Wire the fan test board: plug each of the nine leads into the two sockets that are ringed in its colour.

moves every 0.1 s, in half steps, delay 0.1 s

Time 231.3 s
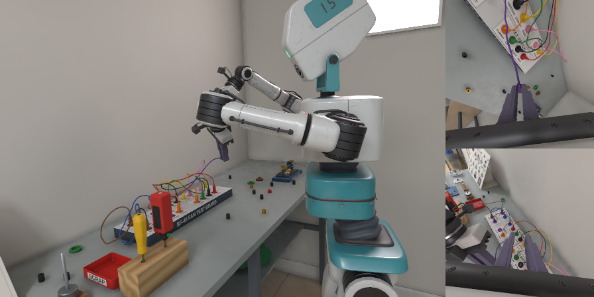C510 R479526567433571477467500594024e581515614 L498561558508581559457449575011e496507443

L440394473498534550500e518448487
L424408466496534551500
L405432459491534552500
L391458451489534551500
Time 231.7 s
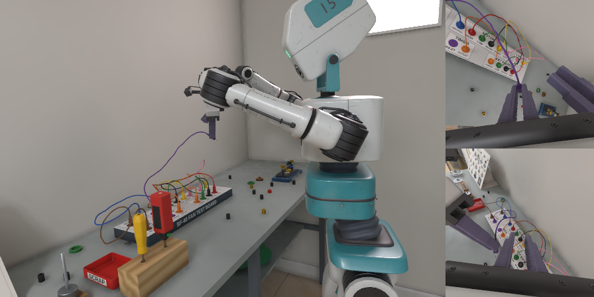C510 R479526567433571477467500594024e581515614 L485537552491582557501443582011e500496440

L388492446489534551500
L395524442489532551500e486514450
L417562443488528547500e484522442
L440590447487526545500e483532440
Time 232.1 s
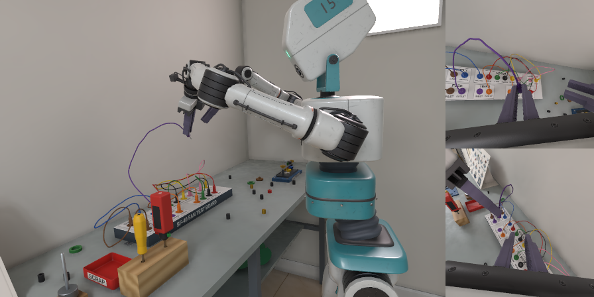C510 R479526567433571477467500594024e581515614 L461535540474580554542459581011e498497432

L459606455486524543500e484536446
L470612462486522539500e487538459
L476618468488518531500e488542472
L478620471489514525500e489546481
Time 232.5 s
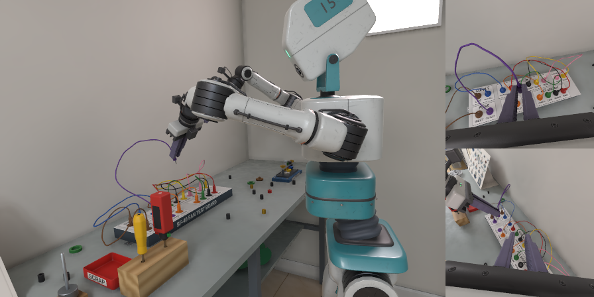C510 R479526567433571477467500594024e581515615 L451557529458574553566485574011e494505420

L480618475492510519500e488552488
L486616480495506510500e488560496
L489604486e490556503
L493588492501500502500e494550501
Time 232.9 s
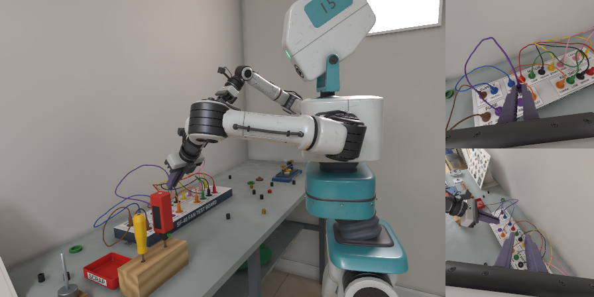C510 R479526567433571477467500594024e581515614 L447586523452571552573500568011e491519418

L498566497e496540505
L499544498
L499522498
L499506498
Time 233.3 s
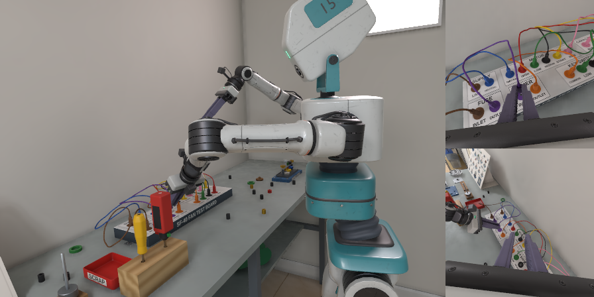C510 R479526567433571477467500594024e581515614 L446599523452571552573500568011e491525418

hold
hold
hold
hold
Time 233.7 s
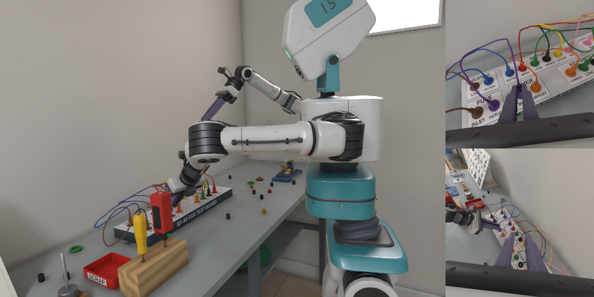C510 R479526567433571477467500594024e581515614 L446600522452571552573500568011e491526418

L498504501
L498510501
L500512500
L500512500
L500512500
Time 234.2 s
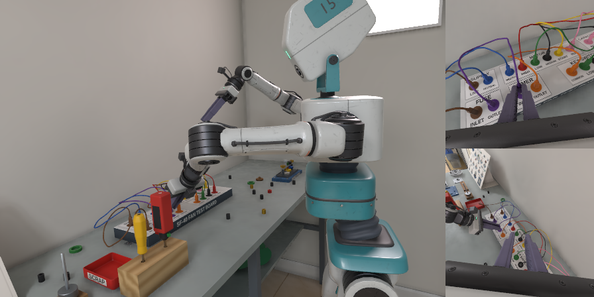C510 R479526567433571477467500594024e581515614 L446602523452571552573500568011e491528418

L502516499
hold
L501512497
hold
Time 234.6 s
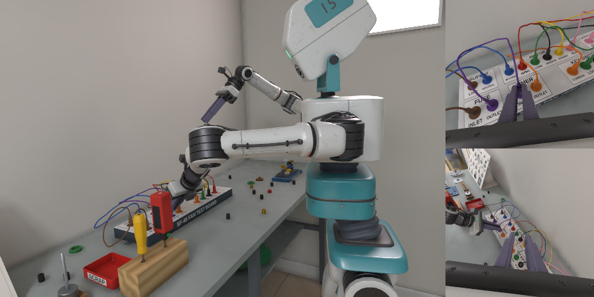C510 R479526567433571477467500594024e581515614 L446603523451570553573500568011e491529418

hold
L501522497496500498500
L502534496495500496500
L502536496494498494500
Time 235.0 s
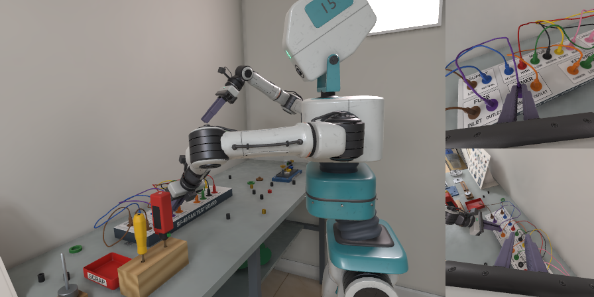C510 R479526567433571477467500594024e581515614 L446603523451570553574500568011e491530418

L502542496493498492500
L502542496
L502540496
L502526496495500496500
L501510497496500498500
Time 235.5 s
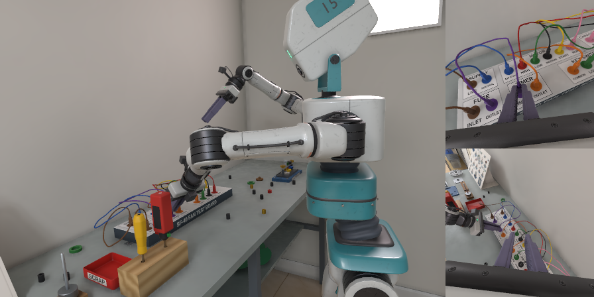C510 R480526567433570477467500594024e581515614 L446604523451570552573500568011e491530418

L501508497
hold
hold
L501506497499500498500
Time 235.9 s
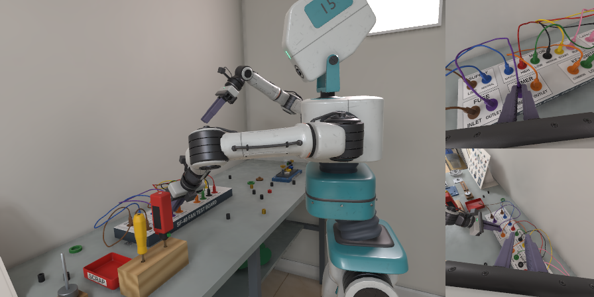C510 R479526567433571477467500594024e581515614 L446604523451570552573500568011e491530418

Le499492503
hold
hold
L501516497492498495500
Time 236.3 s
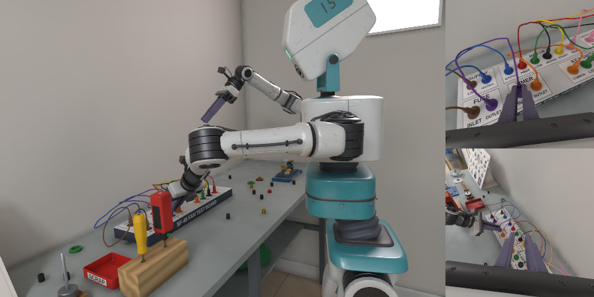C510 R479526567433571477467500594024e581515614 L446604523451570553573500568011e491529418

L501526497489498490500
L501534497488500488500
L499540498488500488500
L501542497
